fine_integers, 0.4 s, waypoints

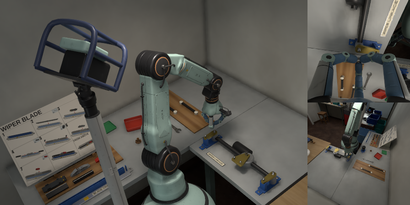R 128 -328 92, 1 0 -100, 15 99 0, 8, tips 0 -12 131, 10 6 131, -11 6 131. Base. Camera -1026 301 1227, 77 -24 -59, -39 -91 -13
12839,-32775,9189,2375,31224,-33,807,0,-1230,13090,1019,573,13123,-1050,602,13106,0,0,0

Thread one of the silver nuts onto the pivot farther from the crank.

12272,-32855,8390,738,31352,-139,0,0,-734,12769,263,130,12583,-299,181,12586,-38,-21,1
